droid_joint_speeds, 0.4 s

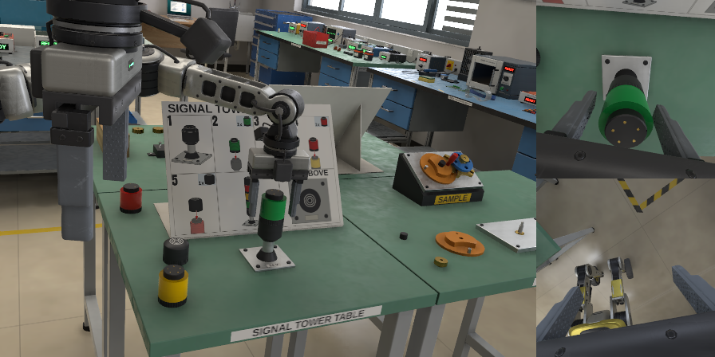R joints -23 135 52 98 -46 100 -138, 366 -244 361, 0 0 -100, 0 -100 0, 110. L joints 102 38 -111 60 -75 84 -61, 570 312 113, 0 0 -100, 98 17 0, 70. Torso joints 350. Base. Camera 467 -657 539, 8 93 -35, 99 -5 11

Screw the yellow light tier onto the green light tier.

[0.00, 0.00, 0.00, 0.00, 0.00, 0.00, 0.00, 0.00, 0.00, -0.04, 0.01, -0.01, 0.00, 0.00, 0.03, 0.25, 0.000, 0.000, 0.000, 0.000]
